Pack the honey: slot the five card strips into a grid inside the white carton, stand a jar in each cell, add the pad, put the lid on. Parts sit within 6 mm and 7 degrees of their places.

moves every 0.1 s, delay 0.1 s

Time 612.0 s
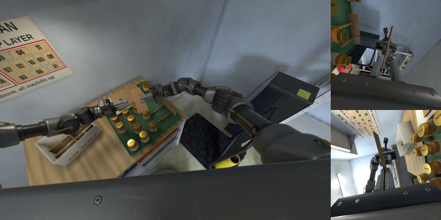C556 R468622349408500462500600500002e571596324 L454622343592500538500400500025e361582273 E495555

L525500512500501500500
L523500510500501500500
L518500508500501501500
L509500504
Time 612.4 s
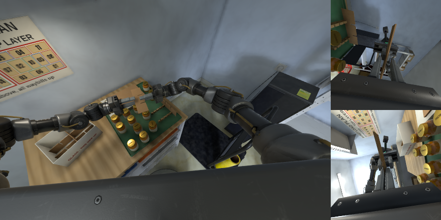C556 R468622349408500462500600500002e571596323 L464622348593500537500400500025e366584280 E495555

L503500501500500500500
hold
L500499499500500500475
hold
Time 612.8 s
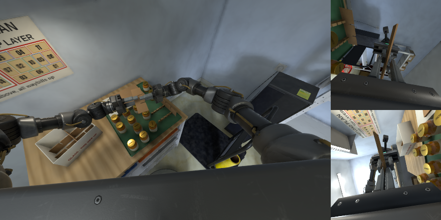C556 R468622349408500462500600500002e571596324 L466622349593500536500400500025e368585282 E495555

L500500500
hold
hold
hold
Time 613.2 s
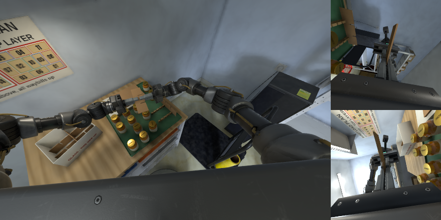C556 R468622349408500462500600500002e571596324 L466622349593500536500400500002e368585282 E495555

hold
hold
R500500500500500500520
hold
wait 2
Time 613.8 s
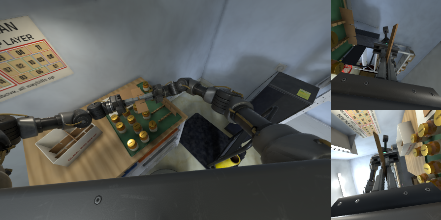C556 R468622349408500462500600500016e571596324 L466622349593500536500400500002e368585282 E495555

hold
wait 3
R508500503 L493500497
R516500506 L484500494
R525503510502499497500 L472502490498499502500
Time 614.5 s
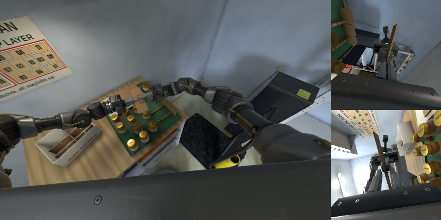C556 R469622350408500462500600500022e571596324 L465622349593500536500400500002e367584281 E495555

R529506513505498492494 L463504488496499506500
R526511514509498486500 L455508488492497512500e476469477
R520515512512497481500 L452513489488496518500
R517518511513496478500 L451515490487495520500
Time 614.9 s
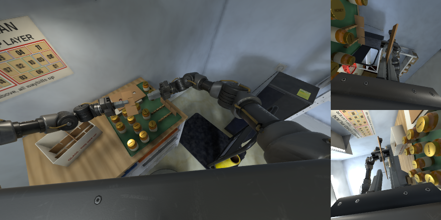C556 R480625355409513460511599507016e576588327 L450624344591512539510401507002e359577272 E495555

R517519512514496477500 L450516490486495522500
R517519512514496476500 L449516490485495522500
R517518512513496477500 L450515490485495522500
R518518513514496477500 L449515489485495522500e494476492
